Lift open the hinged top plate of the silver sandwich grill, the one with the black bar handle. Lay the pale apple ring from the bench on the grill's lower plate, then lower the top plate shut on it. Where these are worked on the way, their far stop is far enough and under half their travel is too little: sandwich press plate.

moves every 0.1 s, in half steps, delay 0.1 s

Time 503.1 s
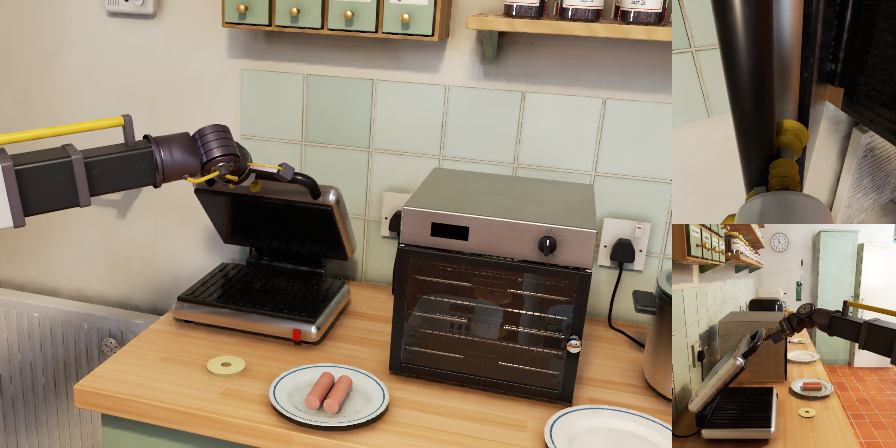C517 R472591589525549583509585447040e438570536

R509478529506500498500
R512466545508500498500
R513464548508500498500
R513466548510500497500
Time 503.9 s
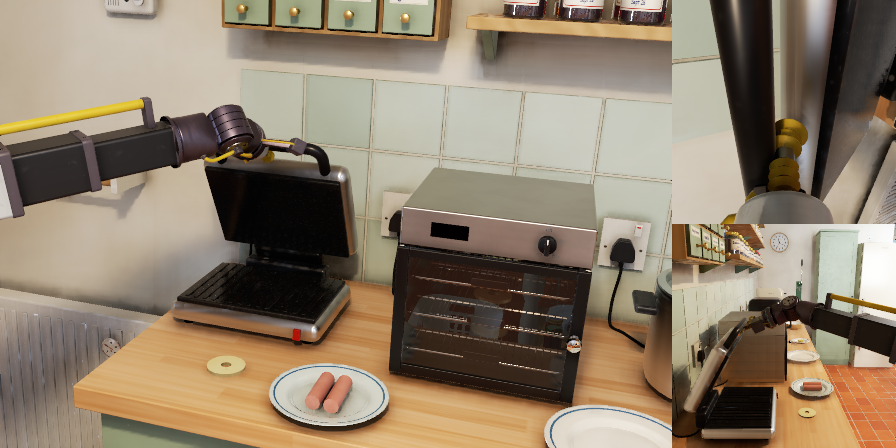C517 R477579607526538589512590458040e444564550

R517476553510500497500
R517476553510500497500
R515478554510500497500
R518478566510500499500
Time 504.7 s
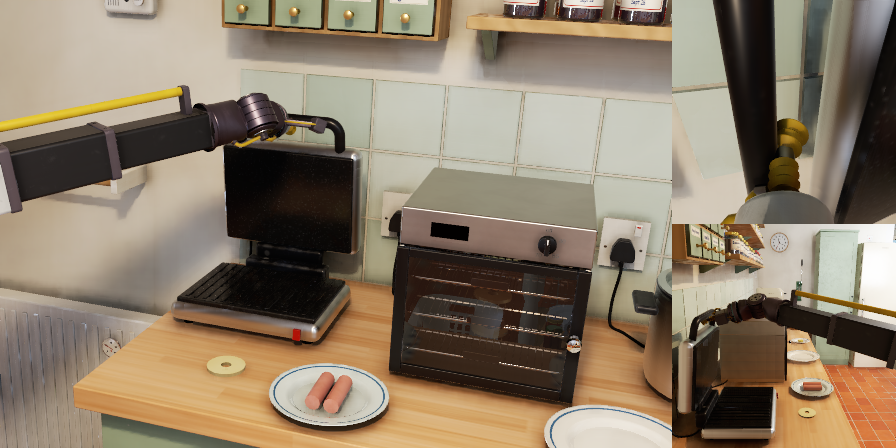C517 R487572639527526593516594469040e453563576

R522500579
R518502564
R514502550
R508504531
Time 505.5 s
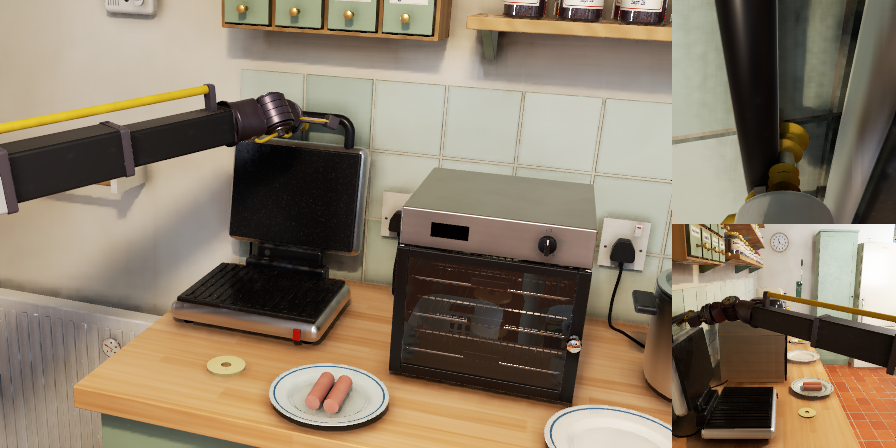C517 R490576652527526593516594469040e459565591

R499520496
hold
hold
hold
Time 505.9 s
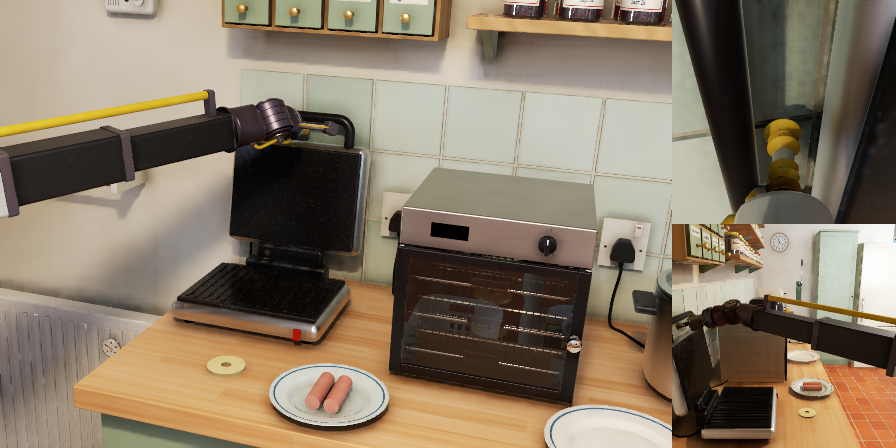C517 R490577652527526593516594469040e459567591

R494494473
R484486440496500501500
R474486410485500505500
R470492396473500508500
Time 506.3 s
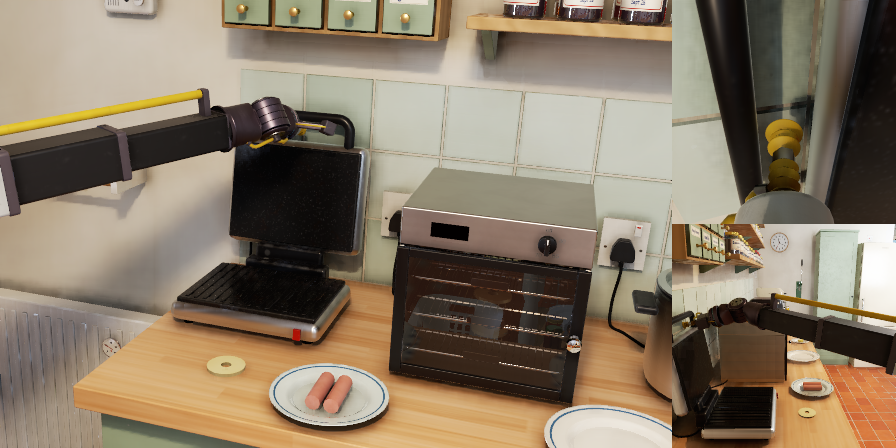C517 R487575639526533591514592463040e455564581

R472504389465500509500
R472516389461500510500
R474526389462500512500
R474534391462500512500
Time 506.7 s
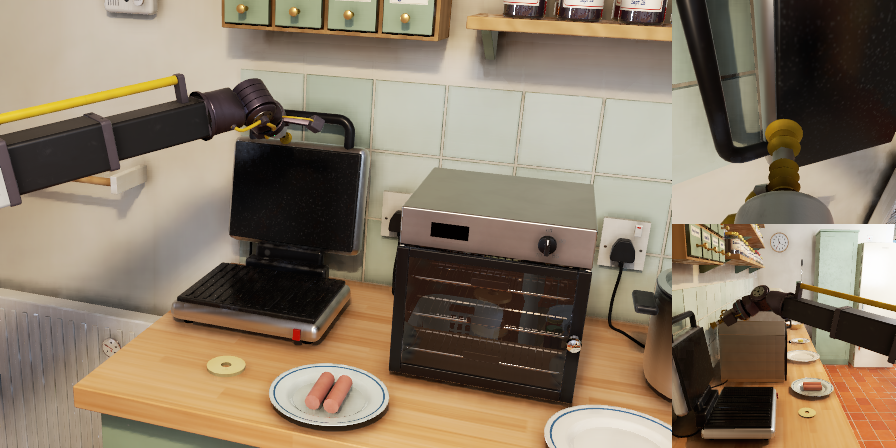C517 R481578619524554581508582443040e450556565

R476540394461500510500
R474544397461500510500
R476548396466500511500
R479552398473500508500
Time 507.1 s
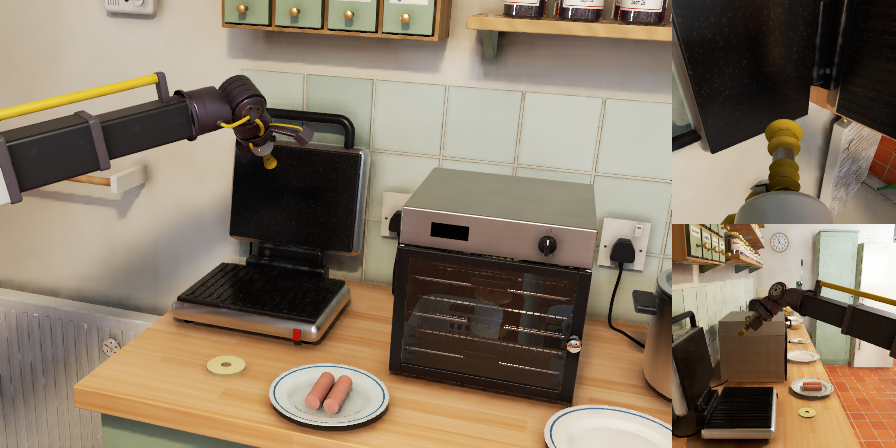C517 R476587597519574564502565424040e446556552

R477558400481500506500
R476560403489500504500
R479564404494500502500
R480566408494500502500
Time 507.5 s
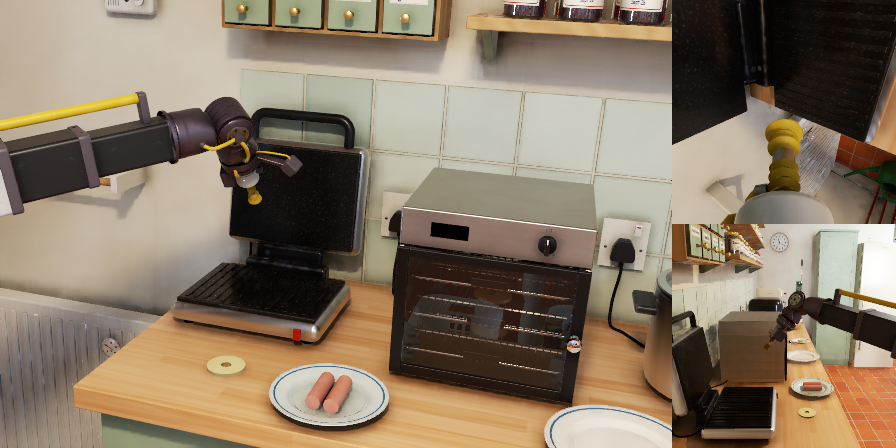C517 R471601574516581557500557418040e442564537

R480570410494500500500
R481572412494500500500
R482576414494500502500
R483582417492500502500
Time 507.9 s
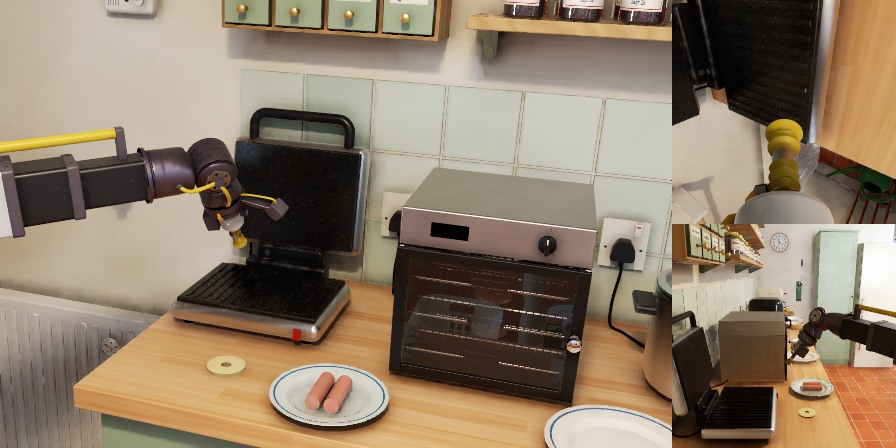C517 R467615558516583554500554416040e437576522

R484584423483500505500
R484590428471500507500
R487594437465500509500
R488596449466500511500
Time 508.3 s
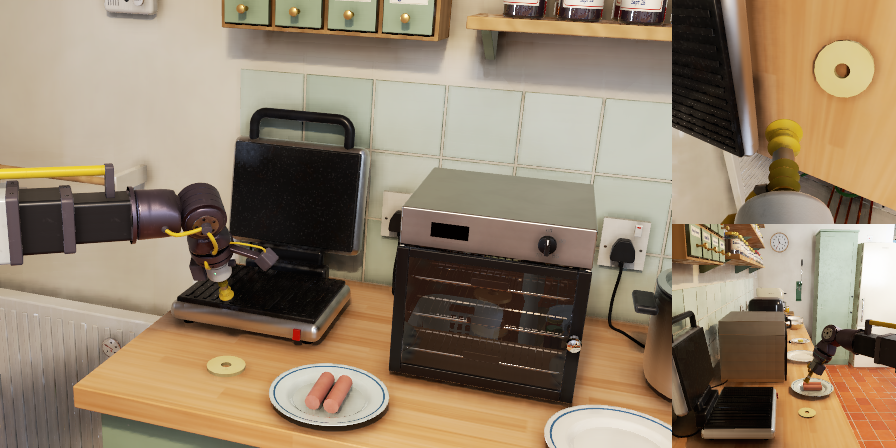C517 R464633543512591539498540408040e435588515

R494586466469500509500
R497568482476500505500
R498538492486500502500
R499514496
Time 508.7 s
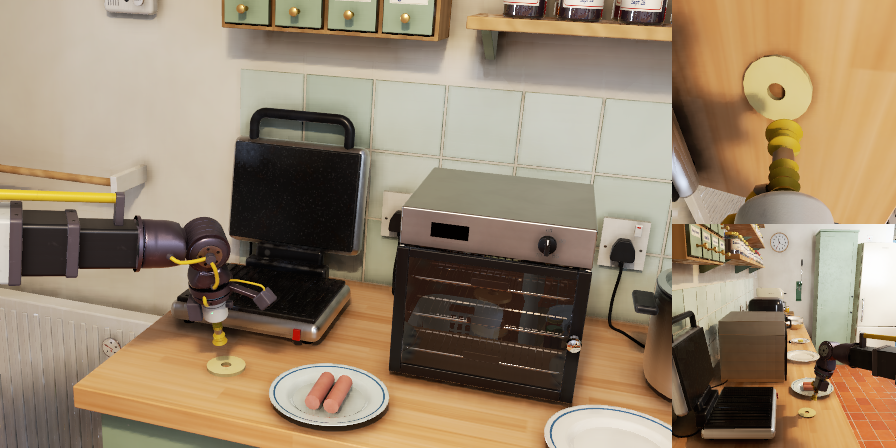C517 R463647538507597524497524403040e436598517

hold
hold
R501518504487500504460
R502536508471500509500
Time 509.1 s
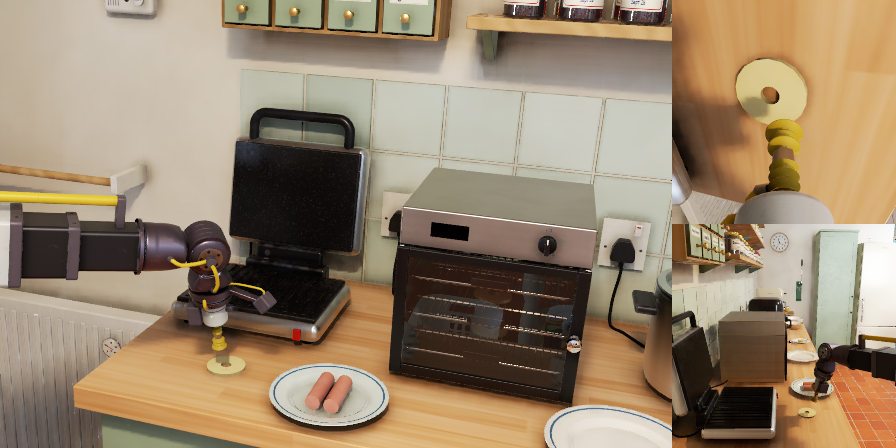C517 R463650538505598517496518402040e437599519

R505544509468500510500
R504542507471500509500
R501534502481500506500
R501524502
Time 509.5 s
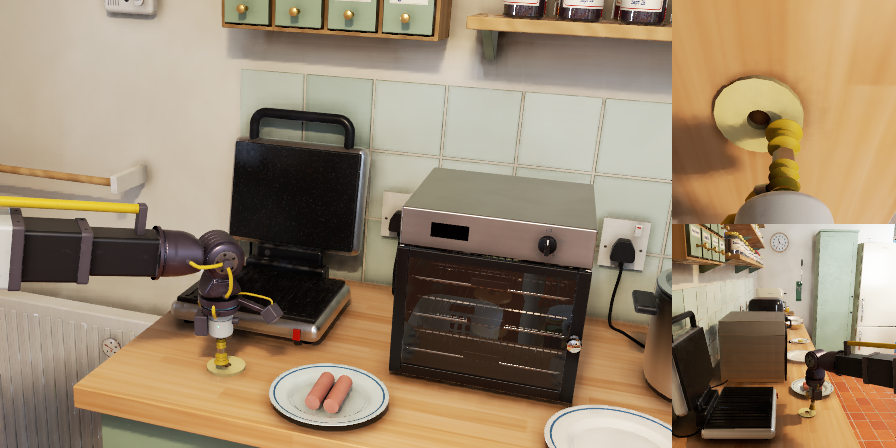C517 R464657540500600501496501400000e441605528

R499516498
R499512498
hold
hold
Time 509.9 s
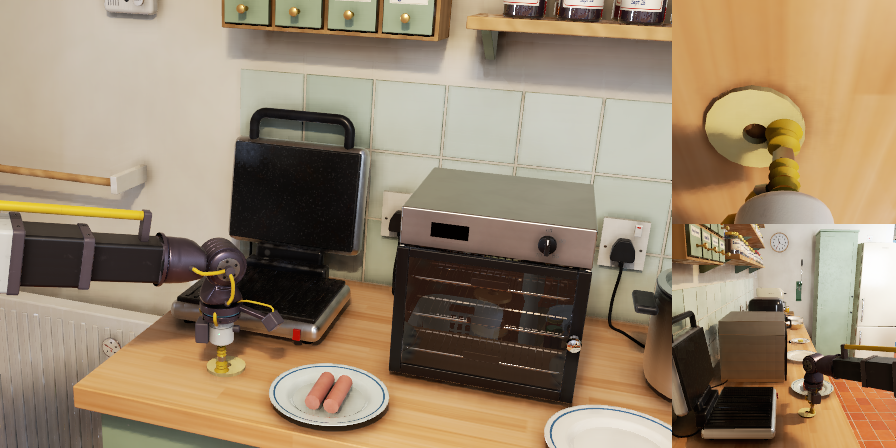C517 R464659540500600500496500400000e441607529

R500494500
R500482500502500499500
R499464503513500496500
R499450504525500492500
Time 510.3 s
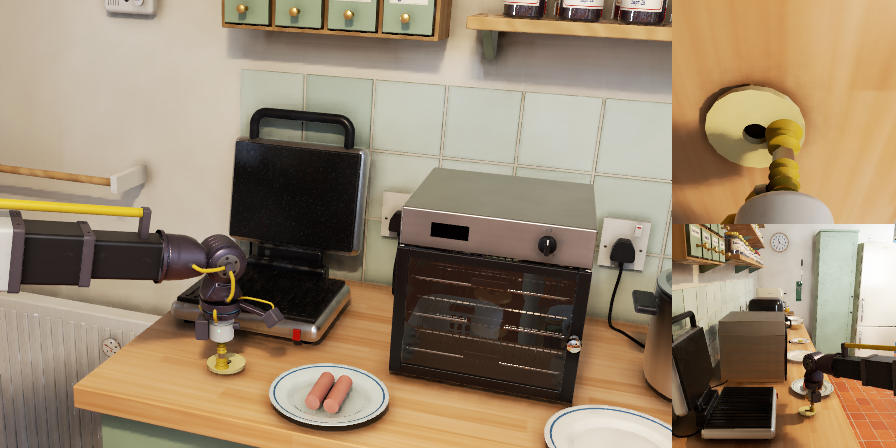C517 R464656540501600503496503400000e441604527

R501442510534500489500
R502444514534500489500
R503462510523500493500
hold
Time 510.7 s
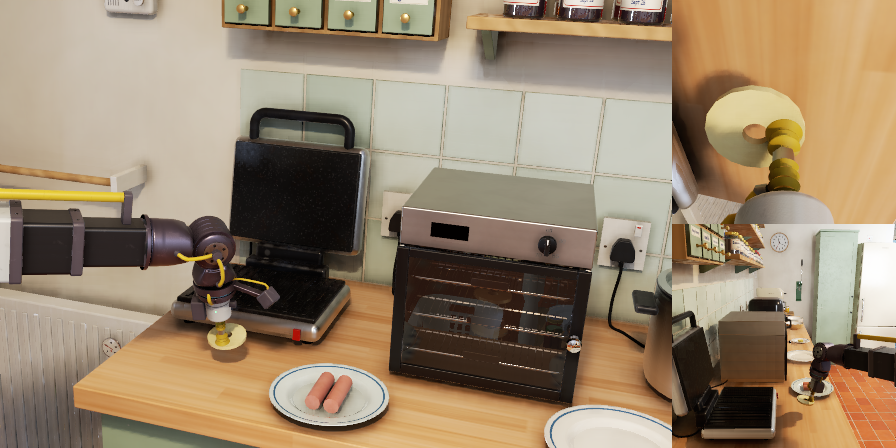C517 R464645542508597524496524403000e437596520

hold
hold
hold
R503484516510500499500
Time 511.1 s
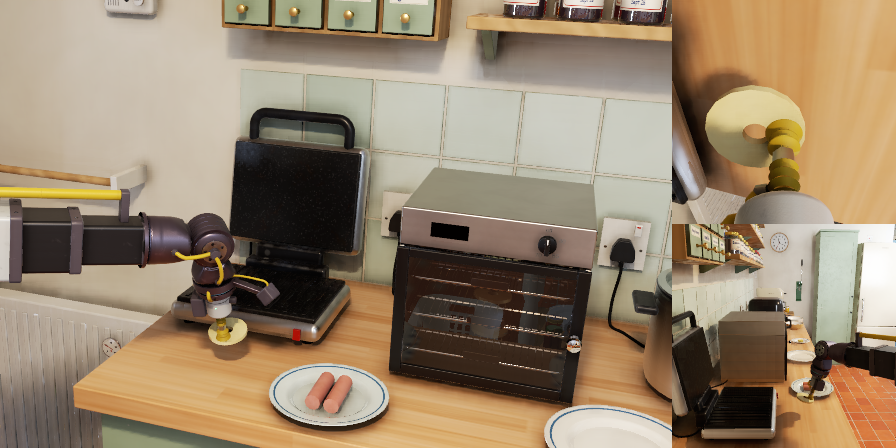C517 R464645542508597525497525403000e437596520

R506466532522500495500
R509456550531500491500
R512458565536500489500
R514464579531500491500
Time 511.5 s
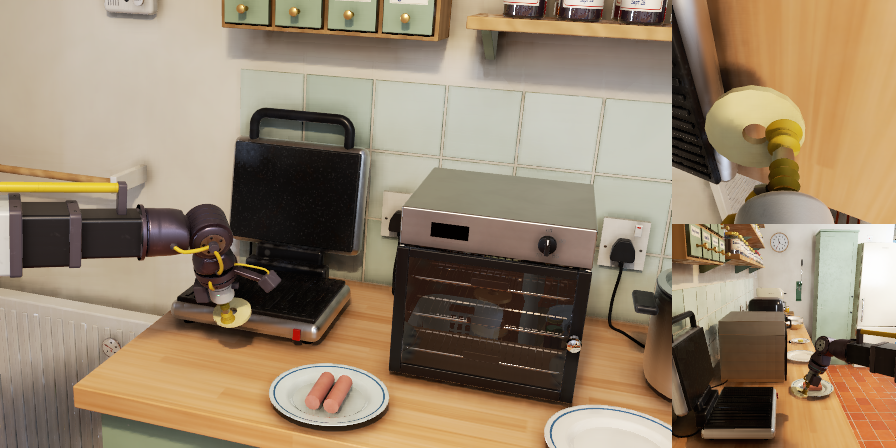C517 R466637551513590542498543410000e437593521

R517470589517500495500
R516478591494500502500
R516488593473500508500
R516496593464500511500
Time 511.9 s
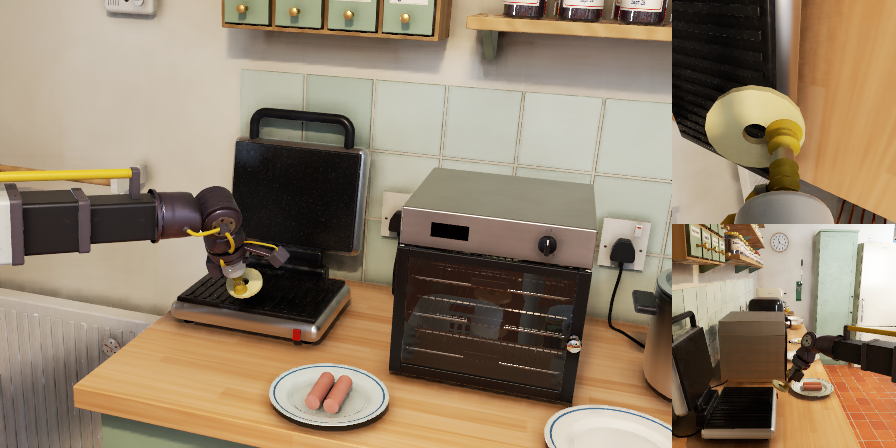C517 R469633570512590541498542409000e441588537

R518504593460500512500
R517514589460500512500
R515524583462500512500
R511534568467500508500
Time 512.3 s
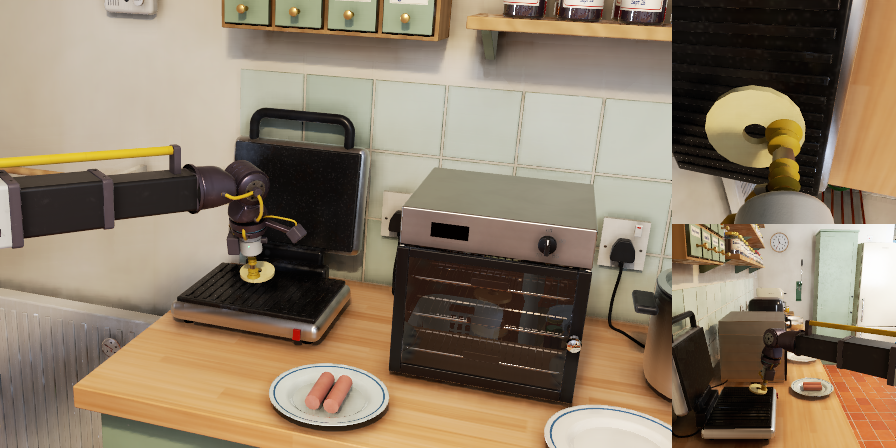C517 R473635588504599515496515401000e451587566

R510538551473500506500
R506536534483500505500
R504532520490500503500
R500522508496500501500
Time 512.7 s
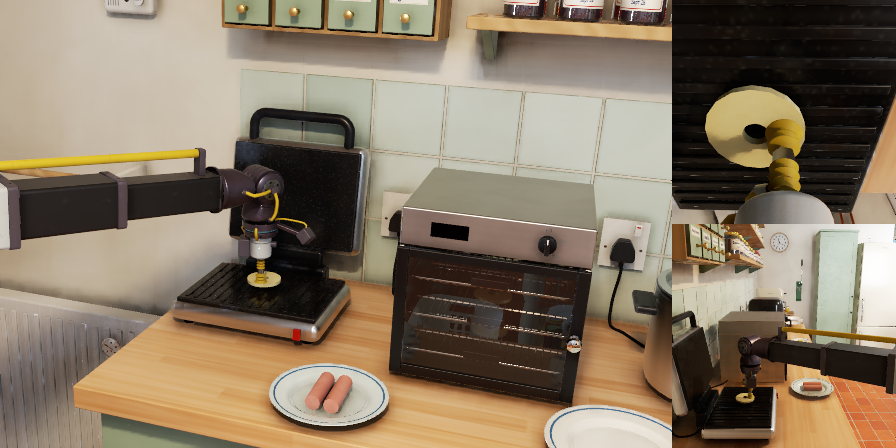C517 R474643596500600500495500400000e455593580

R499512503498500501530
R500504500500500500500
R500502500
hold
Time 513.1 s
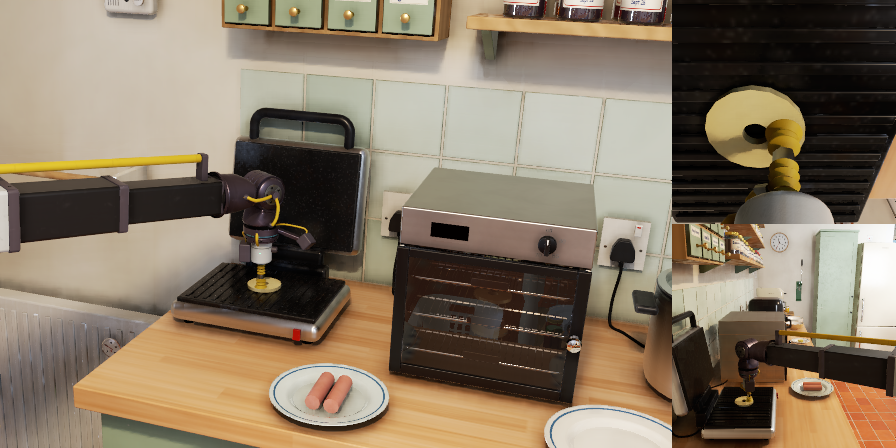C517 R474645596500600500495500400040e455595581

hold
hold
R500474500506500498500
R501446502515500495500
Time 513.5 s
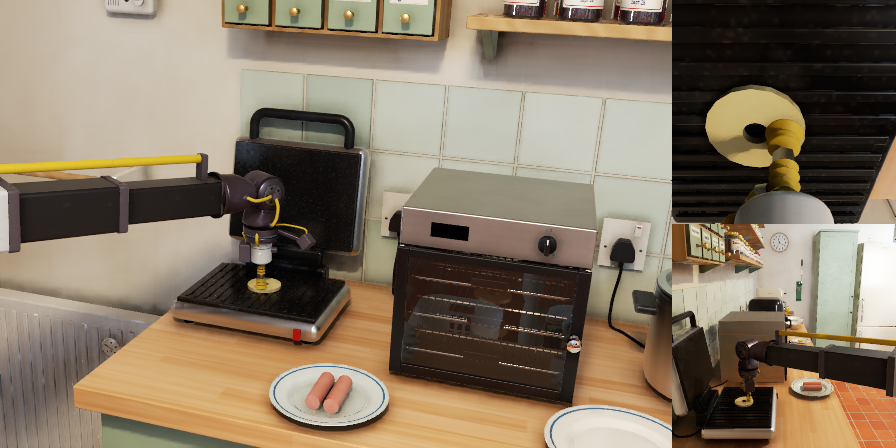C517 R474643597501600501495501400040e455593580

R502422506525500492500
R502412512533500492500
R505408517539500490500
R507408521541500489500
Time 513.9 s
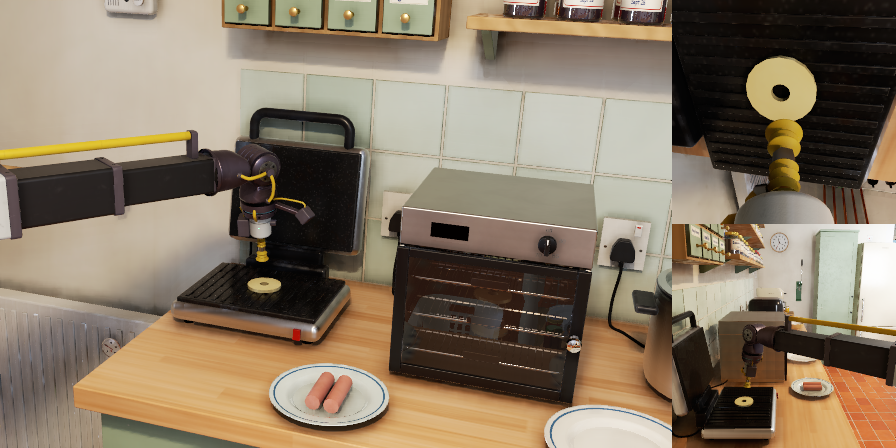C517 R475623599508596526496526404040e452579572

R508408527540500488500
R508410533540500488500
R509414535541500489500
R510412539541500489500
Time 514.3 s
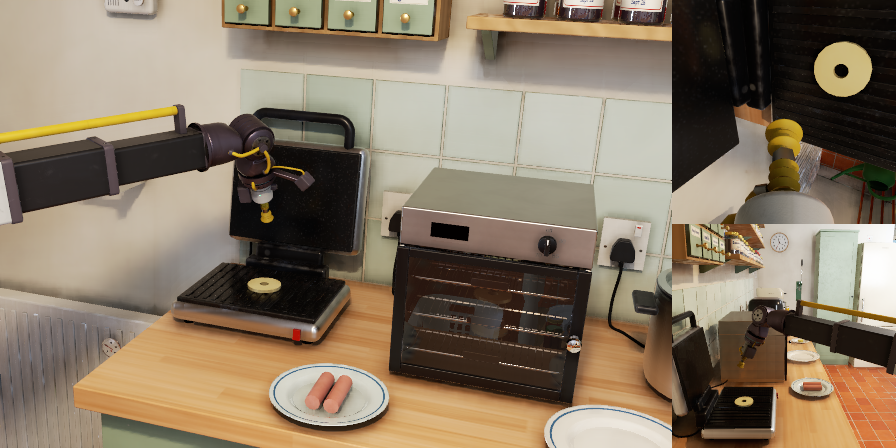C517 R477607605514586549499549413040e450568566

R513416542538500488500
R515418548538500488500
R515422554541500489500
R515426556541500489500
